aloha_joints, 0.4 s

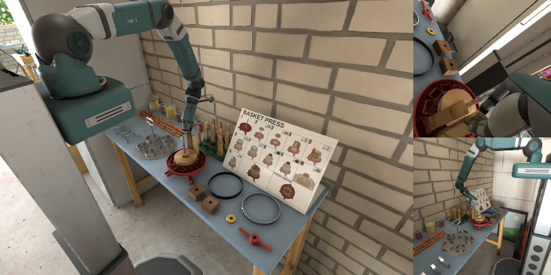R joints -11 79 75 67 169, 462 69 999, -9 10 -99, -94 -33 5, 0, tips 15 37 124, 16 55 125, 6 45 64. Torso joints 989. Base. Camera -139 -568 1535, 63 55 -55, 62 -78 -7
[-0.189, 1.373, 1.306, 1.167, 2.952, 0.00, 0.015, 0.037, 0.124, 0.016, 0.055, 0.125, 0.006, 0.045, 0.064, 0.989, 0.000, 0.000, 0.000]

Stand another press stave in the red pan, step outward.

[-0.188, 1.394, 1.287, 1.165, 2.951, 0.00, 0.015, 0.044, 0.121, 0.017, 0.048, 0.123, 0.006, 0.045, 0.064, 0.989, 0.000, 0.000, 0.000]
